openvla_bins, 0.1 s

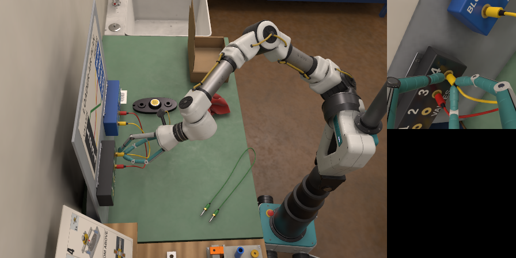R -229 80 1225, -88 32 35, 47 49 73, 16, tips 0 -20 200, 8 9 200, -7 9 200. Camera 1314, 7 -58 -81

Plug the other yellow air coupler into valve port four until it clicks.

131 129 129 128 128 128 20 128 128 128 128 128 128 128 128 128
